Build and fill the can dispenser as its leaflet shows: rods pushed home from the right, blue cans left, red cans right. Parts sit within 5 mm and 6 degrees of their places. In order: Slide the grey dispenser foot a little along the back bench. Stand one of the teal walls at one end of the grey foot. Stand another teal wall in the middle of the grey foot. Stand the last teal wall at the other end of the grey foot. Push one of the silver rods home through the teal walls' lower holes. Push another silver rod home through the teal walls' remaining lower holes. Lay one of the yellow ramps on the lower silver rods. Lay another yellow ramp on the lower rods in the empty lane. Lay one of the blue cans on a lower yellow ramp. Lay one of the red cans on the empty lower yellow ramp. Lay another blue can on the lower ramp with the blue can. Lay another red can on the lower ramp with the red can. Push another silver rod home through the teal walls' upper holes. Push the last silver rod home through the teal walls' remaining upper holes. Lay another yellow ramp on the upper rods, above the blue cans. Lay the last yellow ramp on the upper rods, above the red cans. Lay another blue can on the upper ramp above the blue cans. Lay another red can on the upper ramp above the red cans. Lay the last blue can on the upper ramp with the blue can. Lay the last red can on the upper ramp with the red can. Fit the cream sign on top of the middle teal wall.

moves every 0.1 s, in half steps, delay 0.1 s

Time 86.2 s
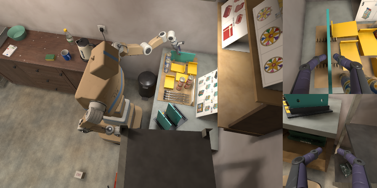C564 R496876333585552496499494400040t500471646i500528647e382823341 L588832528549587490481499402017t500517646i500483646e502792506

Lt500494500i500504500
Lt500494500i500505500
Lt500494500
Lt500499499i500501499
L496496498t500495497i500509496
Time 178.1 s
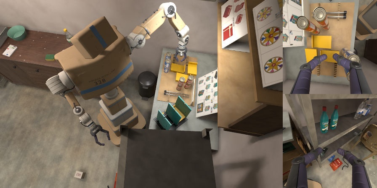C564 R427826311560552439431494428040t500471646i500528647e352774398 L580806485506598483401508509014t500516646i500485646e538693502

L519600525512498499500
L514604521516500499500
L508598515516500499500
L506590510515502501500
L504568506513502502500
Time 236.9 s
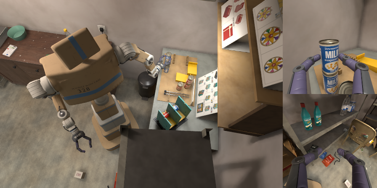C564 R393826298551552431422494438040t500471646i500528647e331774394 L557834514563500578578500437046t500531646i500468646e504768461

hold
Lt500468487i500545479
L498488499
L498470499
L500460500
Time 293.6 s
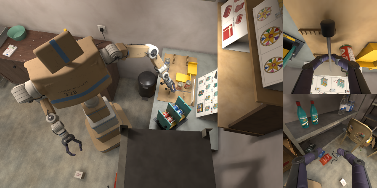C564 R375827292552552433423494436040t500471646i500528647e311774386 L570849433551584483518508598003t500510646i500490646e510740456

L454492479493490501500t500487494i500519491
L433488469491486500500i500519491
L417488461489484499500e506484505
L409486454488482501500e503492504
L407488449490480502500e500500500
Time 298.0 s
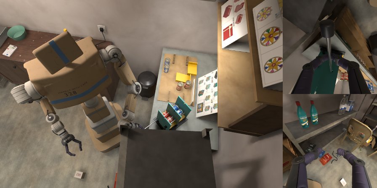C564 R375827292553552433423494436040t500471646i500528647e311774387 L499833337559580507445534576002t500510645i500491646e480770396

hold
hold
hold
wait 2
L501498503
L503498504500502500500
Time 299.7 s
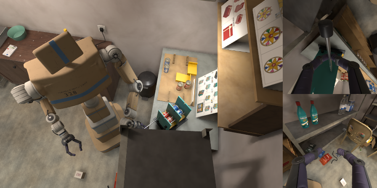C564 R375827292553552433423494436040t500471646i500528647e311774387 L502834340559580507445534577002t500509645i500491646e482770400

L531496527
L540498536
L544498538501502498500
L548498538
L548496538
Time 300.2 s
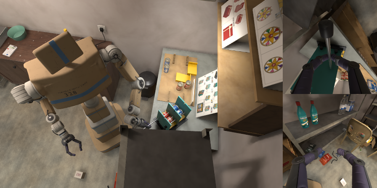C564 R375827292553552433423494436040t500471646i500528647e311774387 L510834346560580507446534577002t500509645i500491646e487771407

L540496531
L528496525
L515498514
hold
hold
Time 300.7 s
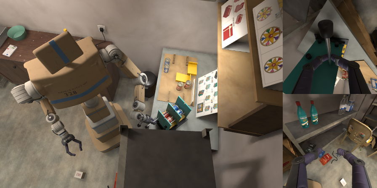C564 R375827292553552433423494436040t500471646i500528647e311774387 L520834353560580507446534577002t500509645i500491646e491770414

hold
L497496501
hold
L496494500
hold
hold
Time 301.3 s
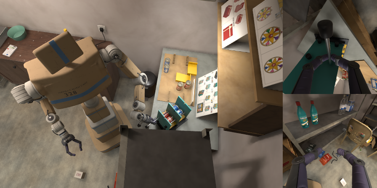C564 R375827292553552433423494436040t500471646i500528647e311774387 L520834353560580507446534577002t500509645i500491646e491770414

hold
L503498504
L505498507
L507498508
L507498508
L509498509
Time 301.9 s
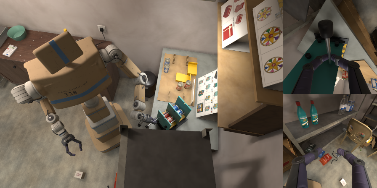C564 R375827292553552433423494436040t500471646i500528647e311774387 L521834354560580507446534577002t500509645i500491646e491770415

L507498508499502497500
hold
L499496502
L499496502
hold
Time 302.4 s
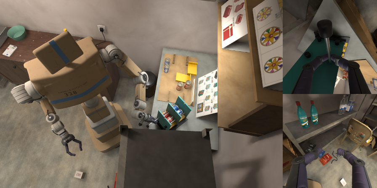C564 R375827292553552433423494436040t500471646i500528647e311774387 L522834355561579506447535577002t500509645i500491646e492769416

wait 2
L509496509
L521496517
L523498521
L520498519
L510496512
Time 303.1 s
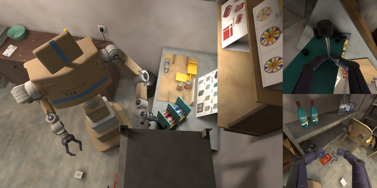C564 R375827292553552433423494436040t500471646i500528647e311774387 L526834358561579506447535577002t500509645i500491646e493769419

hold
L499496502
Lt500488495i500520490
hold
hold
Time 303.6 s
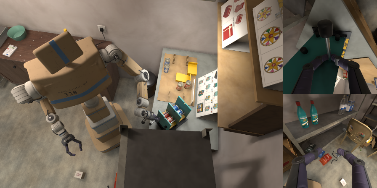C564 R375827292553552433423494436040t500471646i500528647e311774387 L528834359561579506447535578002t500509645i500491646e494768420

Lt500494497i500510495
Lt500500499i500501500
Lt500502500i500498500
Lt500503500i500497500
hold
Li500498500
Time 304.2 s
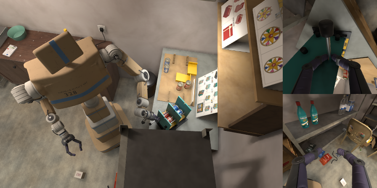C564 R375827292553552433423494436040t500471646i500528647e311774387 L528834359561579506447535578007t500512645i500488647e494768420

Lt500501500i500498500
Lt500501501i500498500
L489488499t500502501
L473470496
L453464479500498500500
L434476453
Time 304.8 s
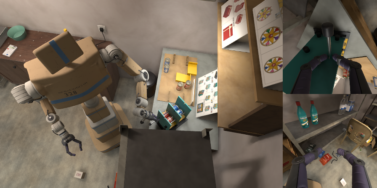C564 R375827292552552433423494436040t500471646i500528647e311774387 L524831358561579506447535577013t500515646i500485647e493769421

L423486435502496501500
L420490427
L437500437500496500500
L466516456
L499522484
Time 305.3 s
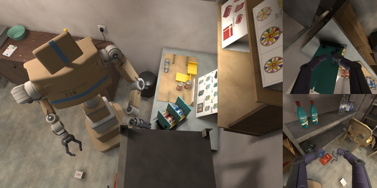C564 R375827292552552433423494436040t500471646i500528647e311774387 L507829342560579508445534576013t500515646i500485647e485770404

L528518512
L546510530
L552502539
L548498538
L541498534
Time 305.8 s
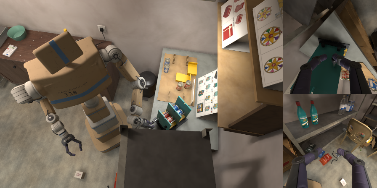C564 R375827292553552433423494436040t500471646i500528647e311774387 L516833347560579508445534576013t500515646i500485647e487770406

L531498527
L522496518
L514496512
L513496513
L515498514
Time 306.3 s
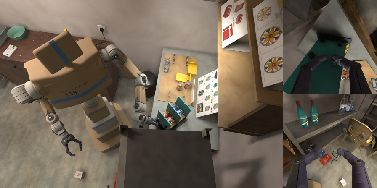C564 R375827292553552433423494436040t500471646i500528647e311774387 L523833352560579508445534576013t500515646i500485647e491769412

L519498516
L515496514
hold
hold
hold
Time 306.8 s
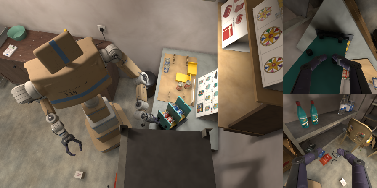C564 R375827292553552433423494436040t500471646i500528647e311774387 L527833354560579508445534576013t500515646i500485647e492769415

L481488493t500501500i500499500
L462478486
L449470495504504502500
L446470513508512502500
L458492539513520504500
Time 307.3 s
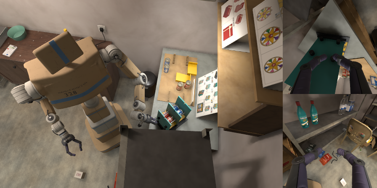C564 R375827292553552433423494436040t500471646i500528647e311774387 L519829353560580508446533578015t500516646i500484647e491770414

L479518561519526507500
L492528570519530507500
L499524569517530506500
L505518570516532504500
L508512569513534502500
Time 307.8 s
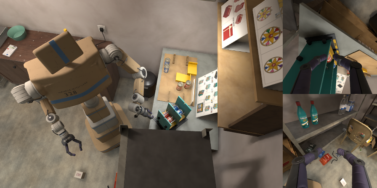C564 R375827292553552433423494436040t500471646i500528647e311774387 L515833368557582505466517593015t500516646i500484647e490772429

L511506568510536503500
L515502568510536503500e535456564
L517500569510536503500
L517498569510534503500
L514498570512532504500
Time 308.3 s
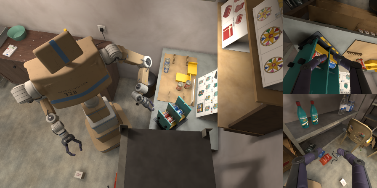C564 R375827292553552433423494436040t500471646i500528647e311774386 L519835386556583494498508600015t500516646i500484647e499761446

L512496575513532504500
L507496584517532506500
L504496587520530510500
L497496586521526513500
L493496586524524514500
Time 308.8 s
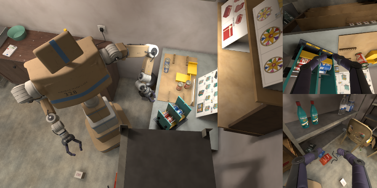C564 R375826292553552433423494436040t500471646i500528647e311774386 L522834406549587491526495596015t500516646i500484647e510739456

L493496586525522517500
L492496583524520519500
L493496581522522518500
L494496580522522518500
L496496570521520517500
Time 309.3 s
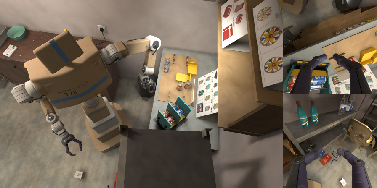C564 R375827292553552433423494436040t500471646i500528647e311774386 L520834429534594502547481586015t500516646i500484647e513724460

L498494562517518515500
L500494545513514511500
L501496530508510506500
L499496515
L497496505502502501500
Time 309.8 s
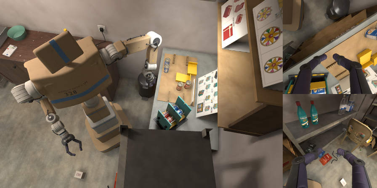C564 R375827292553552433423494436040t500471646i500528647e311774386 L520834442525596509560477576015t500516646i500484647e514716461

hold
L498498499
hold
B499504497
B498513491
B497522485
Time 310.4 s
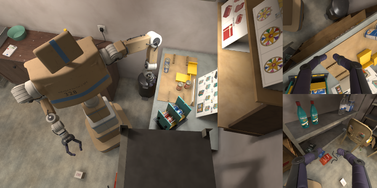C564 R375827292552552433423494436040t500471646i500528647e312774387 L520834442525596510561477576015t500516646i500484647e515716461

B496530480
B495538474
B494544470
B494549467
B494552466
